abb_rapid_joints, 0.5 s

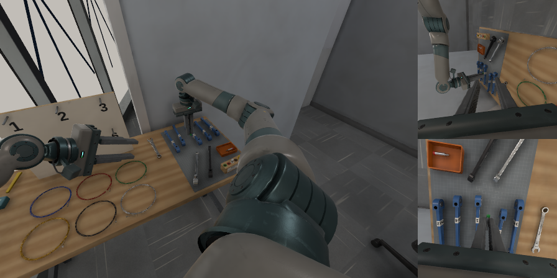R joints 34 69 -20 76 69 -99 31, 522 -705 62, 0 0 -100, 60 80 0, 8. L joints 85 -3 -89 82 -71 38 -118, 518 -358 226, -18 -82 -55, 8 54 -84, 40. Torso joints 691. Camera 95 -80 625, 35 -69 -63, -89 -45 0
T_ROB_R: MoveAbsJ [33.5,68.6,-20.4,75.6,68.5,-98.9,30.8], vmax, fine, tool0;
T_ROB_R: g_MoveTo 7.9;
T_ROB_L: MoveAbsJ [85.3,-2.5,-88.9,82.3,-70.7,37.6,-117.7], vmax, fine, tool0;
T_ROB_L: g_MoveTo 40.3;
Set_torso [690.9];

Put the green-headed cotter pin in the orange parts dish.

T_ROB_R: MoveAbsJ [13.6,99.3,-35.1,93.8,98.0,-68.3,26.2], vmax, fine, tool0;
T_ROB_R: g_MoveTo 0.0;
T_ROB_L: MoveAbsJ [85.1,-2.4,-88.8,82.2,-70.7,37.7,-117.9], vmax, fine, tool0;
Set_torso [692.0];
